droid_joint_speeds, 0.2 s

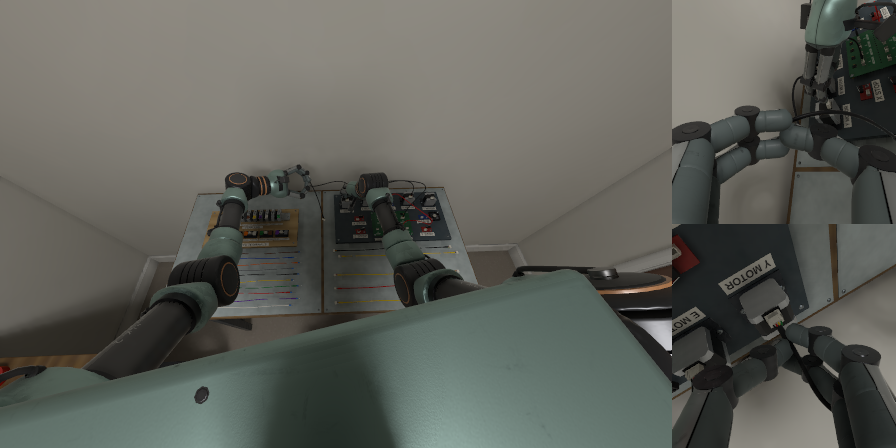R joints 20 -2 70 7 -57 -60, 653 -190 98, 53 13 -84, 42 82 40, 0, tips 0 -1 143, 12 10 148, -12 3 145. L joints 38 -7 42 67 -68 -43, 654 -41 217, 24 -91 -35, -80 2 -60, 0, tips 0 6 129, 12 -3 130, -12 -3 130. Torso joints 888. Base. Camera 121 -15 812, 50 -11 -86, -22 -98 0

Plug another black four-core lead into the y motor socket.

[-0.01, 0.00, 0.01, 0.00, 0.00, 0.00, 0.98, 0.000, -0.085, 0.021, 0.000, 0.074, 0.013, 0.000, 0.072, 0.013, -0.01, 0.00, 0.01, 0.00, 0.00, 0.00, 1.00, 0.000, 0.000, 0.000, 0.000, 0.000, 0.000, 0.000, 0.000, 0.000, 0.000, 0.000, 0.000, 0.00]
